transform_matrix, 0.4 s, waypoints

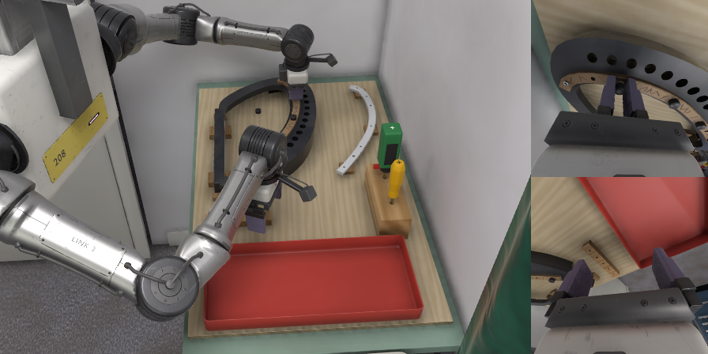R 440 88 167, 0 0 -100, 0 -100 0, 94. L 352 608 92, -5 11 -99, 37 -92 -12, 16. Base. Camera 739 -718 1084, -25 68 -69, 95 33 -2
right matrix: 1.000 -0.001 0.001 0.440 -0.001 -1.000 0.000 0.088 0.001 0.000 -1.000 0.167; gripper: 0.094
left matrix: 0.928 0.370 -0.046 0.352 0.373 -0.921 0.110 0.608 -0.002 -0.119 -0.993 0.092; gripper: 0.016
base: 0.000 0.000 0.000

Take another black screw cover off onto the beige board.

left matrix: 0.928 0.374 -0.003 0.319 0.374 -0.928 0.003 0.588 -0.002 -0.004 -1.000 0.101; gripper: 0.000
